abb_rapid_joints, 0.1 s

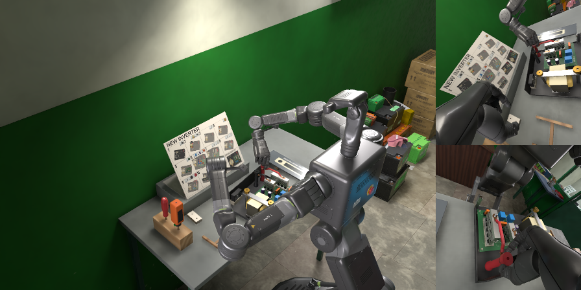R joints 86 20 -103 61 128 -89 -114, 463 -103 110, 0 0 -100, -87 50 0, 11, tips 14 29 124, 15 66 125, 6 44 64, -10 42 57, -21 42 52. L joints 44 83 -27 123 99 -70 -8, 367 303 273, 0 0 -100, -71 71 0, 19, tips 15 -23 124, 15 -71 125, 6 -43 74, -10 -40 66, -22 -39 59. Torso joints 365. Base. Camera -531 1197 1375, 58 -57 -57, -70 -71 -1
T_ROB_R: MoveAbsJ [86.5,20.4,-103.4,61.2,128.5,-89.5,-114.0], vmax, fine, tool0;
T_ROB_R: g_MoveTo 11.1;
T_ROB_R: Set_thumb [14.5,29.1,124.5];
T_ROB_R: Set_index [15.0,65.9,125.2];
T_ROB_R: Set_middle [6.5,44.5,64.1];
T_ROB_R: Set_ring [-10.4,42.3,57.1];
T_ROB_R: Set_little [-21.5,41.6,51.9];
T_ROB_L: MoveAbsJ [43.7,82.6,-27.5,122.7,98.9,-69.6,-7.5], vmax, fine, tool0;
T_ROB_L: g_MoveTo 18.9;
T_ROB_L: Set_thumb [15.4,-23.2,124.2];
T_ROB_L: Set_index [14.9,-70.9,125.4];
T_ROB_L: Set_middle [6.0,-43.2,73.7];
T_ROB_L: Set_ring [-9.7,-40.4,65.7];
T_ROB_L: Set_little [-21.6,-38.8,59.1];
Set_torso [364.7];
Set_base [0.0,0.0,0.0];

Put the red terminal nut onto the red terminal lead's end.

T_ROB_R: MoveAbsJ [86.1,24.5,-102.3,65.8,129.1,-83.2,-104.5], vmax, fine, tool0;
T_ROB_R: g_MoveTo 0.0;
T_ROB_R: Set_thumb [15.7,35.8,123.1];
T_ROB_R: Set_index [15.7,60.7,124.0];
T_ROB_R: Set_middle [6.4,44.6,63.8];
T_ROB_R: Set_ring [-10.2,43.0,56.2];
T_ROB_R: Set_little [-21.5,41.7,51.5];
T_ROB_L: MoveAbsJ [43.7,82.6,-27.4,122.8,98.8,-69.6,-7.4], vmax, fine, tool0;
T_ROB_L: g_MoveTo 19.0;
T_ROB_L: Set_thumb [15.8,-22.7,124.2];
T_ROB_L: Set_index [14.8,-70.7,125.4];
T_ROB_L: Set_middle [5.8,-43.7,73.5];
T_ROB_L: Set_ring [-9.8,-40.4,65.8];
T_ROB_L: Set_little [-21.3,-39.3,59.8];
Set_base [0.1,0.1,0.0];
